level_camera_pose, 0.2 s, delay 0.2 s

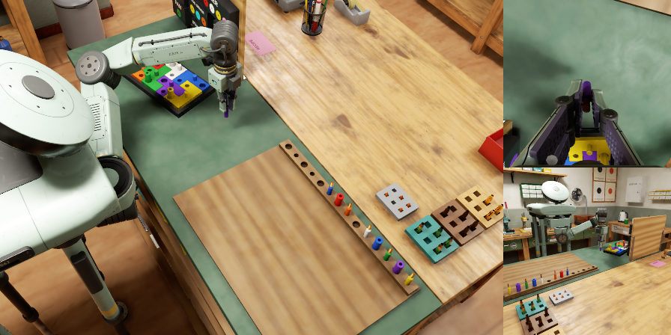R -31 1058 1006, 1 100 0, -69 1 -72, 10. Base. Camera 2079, 3 81 59, 100 -4 0
R492765501501600500431501428010 B500500500

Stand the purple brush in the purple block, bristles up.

R465762520500600500432500427006
